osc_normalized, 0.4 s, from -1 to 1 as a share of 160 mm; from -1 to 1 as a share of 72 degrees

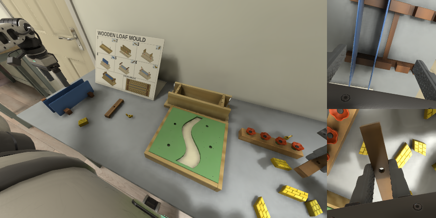R 393 -292 971, 0 0 -100, -69 -73 0, 23. L 325 694 978, 0 0 -100, -2 100 0, 101. Base. Head 26 47. Camera 112 35 1298, 61 30 -73, 44 -90 0

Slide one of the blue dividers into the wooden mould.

[0.000, 0.000, 0.000, 0.000, 0.000, 0.000, 1.00, -0.002, 0.000, -0.022, -0.001, 0.000, 0.003, 0.42, 0.000, 0.000, 0.000, 0.000, 0.000]
